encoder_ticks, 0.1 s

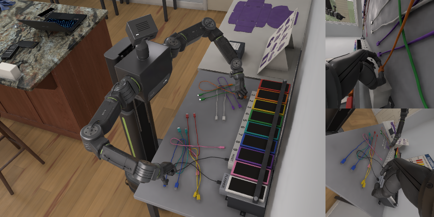R joints 112 78 -112 81 135 -80 -110, 479 -420 196, 34 7 -94, -21 98 0, 15, tips 14 20 90, 14 59 92, 5 36 63, -8 34 55, -18 33 50. L joints 67 84 -99 104 146 -20 -136, 477 351 21, 67 3 -74, -4 100 0, 4, tips 14 -27 90, 20 -50 91, 6 -39 52, -9 -36 46, -19 -36 42. Torso joints 741. Base. Camera 984 -962 1370, -47 52 -71, 81 57 -11
3324,2938,771,2970,3583,1132,792,15,14,20,90,14,59,92,5,36,63,-8,34,55,-18,33,50,2807,3007,922,3228,3713,1818,496,4,14,-27,90,20,-50,91,6,-39,52,-9,-36,46,-19,-36,42,741,0,0,2048

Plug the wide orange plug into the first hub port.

3324,2937,770,2969,3583,1132,792,15,14,20,90,14,59,92,5,36,62,-8,34,56,-17,33,50,2797,2998,934,3206,3752,1811,471,0,18,-40,84,18,-38,83,6,-38,53,-9,-37,47,-19,-35,43,741,0,0,2048
